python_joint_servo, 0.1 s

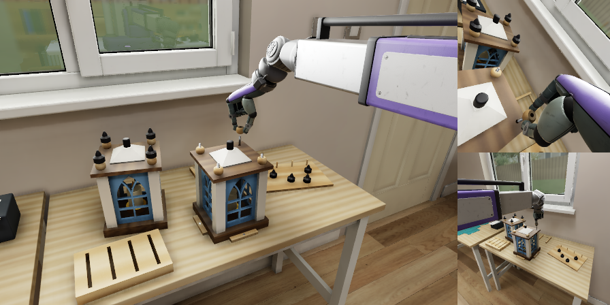R joints 0 87 164 22 -57 -41, 778 66 249, -1 -2 -100, 84 54 -1, 3, tips 16 29 122, 16 61 122, 7 32 71, -8 28 65, -17 31 56. Torso joints 708. Base. Camera 84 392 550, 82 -35 -44, -39 -92 1
arm.servo_j([0.006, 1.515, 0.164, 0.387, -0.996, -0.709])
arm.gripper.move(0.003)
arm.move_thumb(0.016, 0.029, 0.122)
arm.move_index(0.016, 0.061, 0.122)
arm.move_middle(0.007, 0.032, 0.071)
arm.move_ring(-0.008, 0.028, 0.065)
arm.move_little(-0.017, 0.031, 0.056)
torso.move(0.708)
base.move(0.000, 0.000, 0.000)

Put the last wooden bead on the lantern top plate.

arm.servo_j([0.008, 1.511, 0.164, 0.392, -0.994, -0.713])
arm.gripper.move(0.000)
arm.move_thumb(0.017, 0.041, 0.118)
arm.move_index(0.017, 0.051, 0.119)
arm.move_middle(0.007, 0.032, 0.070)
arm.move_ring(-0.008, 0.028, 0.064)
arm.move_little(-0.016, 0.031, 0.057)
